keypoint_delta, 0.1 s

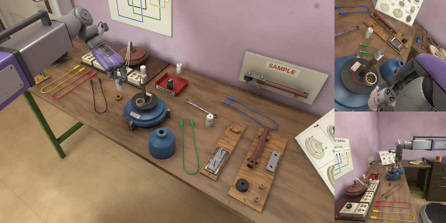R -185 500 679, 0 100 0, 84 0 -54, 18, tips 16 29 122, 25 63 123, 7 62 123, -8 29 64, -17 31 56. Camera 696, -1 70 71, 100 1 0

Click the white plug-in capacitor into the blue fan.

R551498486513500492489500507t504527488i497485496m498486494r500500499l500500501
